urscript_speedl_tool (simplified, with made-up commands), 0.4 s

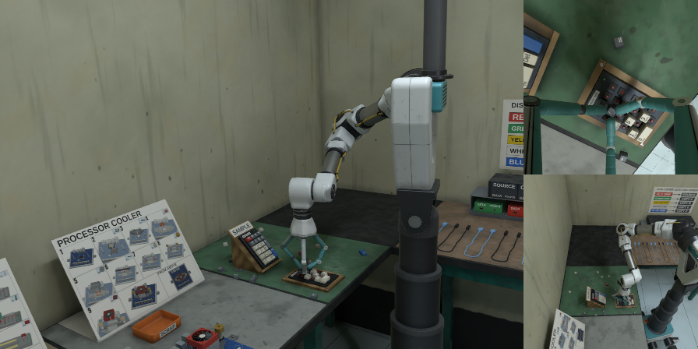R 101 712 1466, 0 100 0, 81 0 -58, 15, tips 0 -14 168, 13 8 168, -12 7 168. Base. Camera 724, -1 24 97, 100 6 0

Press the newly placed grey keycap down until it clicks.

speedl(in_tool([0.000, 0.001, 0.008, 0.00, 0.00, 0.00]), a=5)
rq_move(253)
set_thumb([0.000, 0.016, 0.000])
set_index([-0.014, -0.010, 0.000])
set_middle([0.014, -0.008, 0.000])
set_base([0.000, 0.000, 0.000])
